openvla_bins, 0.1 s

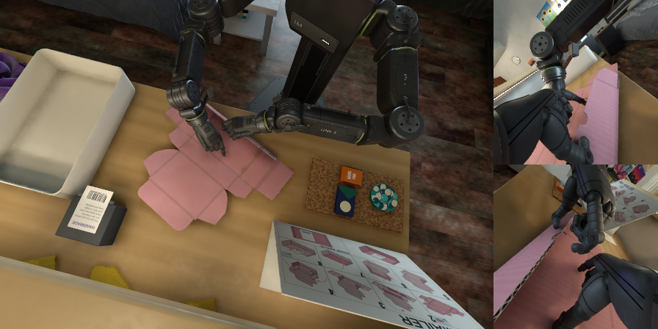R -109 -70 751, -7 31 95, 66 73 -19, 60, tips 12 -10 103, 13 89 104, 5 36 62, -8 34 55, -18 33 50. L -38 -105 724, -35 28 89, 94 11 34, 31, tips 15 -9 91, 13 -70 91, 5 -36 63, -8 -34 55, -18 -33 50. Base. Camera 711, 6 -30 -95

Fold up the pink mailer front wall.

128 128 128 128 128 128 143 128 128 128 128 127 128 128 128 128 128 128 128 128 128 128 127 129 128 128 128 129 95 128 128 128 128 128 128 128 128 128 128 128 128 128 128 128 128 128 128
